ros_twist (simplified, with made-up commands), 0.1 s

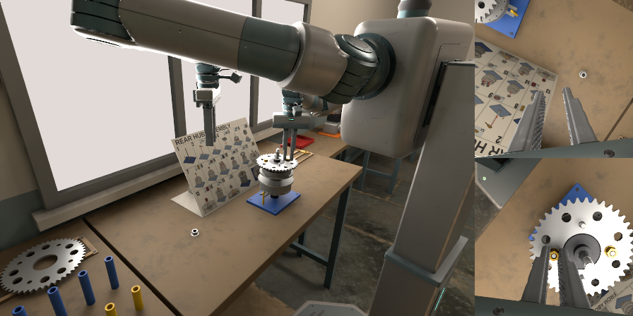R 366 19 185, -1 -1 -100, 73 69 -1, 13. L 440 316 297, 0 0 -100, -70 72 0, 27. Base. Camera -228 752 579, 71 -58 -40, -63 -78 1

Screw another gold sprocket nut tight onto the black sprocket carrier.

right_twist: {linear: {x: 0.000, y: 0.000, z: 0.000}, angular: {x: 0.00, y: 0.00, z: 0.00}}
right_gripper: {position: 0.000}
left_twist: {linear: {x: 0.000, y: 0.000, z: 0.000}, angular: {x: 0.00, y: 0.00, z: 0.00}}
left_gripper: {position: 0.027}
cmd_vel: {linear: {x: 0.000, y: 0.000}, angular: {z: 0.00}}
